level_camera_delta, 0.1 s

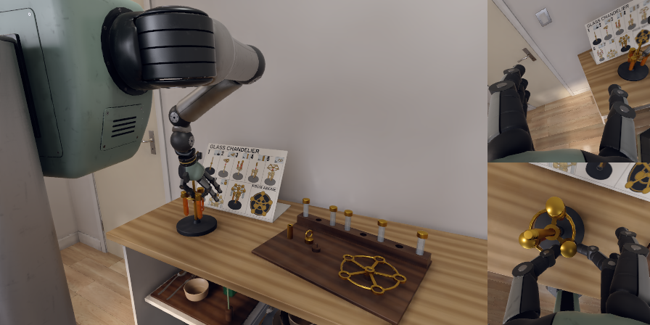R -183 392 1007, 10 94 34, 98 -3 -20, 22, tips 0 -21 145, 23 78 145, 0 19 146, -23 77 146. L -613 128 1000, 49 38 79, 66 43 -62, 126, tips 0 76 145, 23 -74 147, 0 -74 147, -23 -74 147. Base. Camera 1345, -1 26 96, 100 3 0

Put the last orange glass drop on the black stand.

R500500500500500500502t500499500i500500500m500501500r500501499 L500500500 B500500500
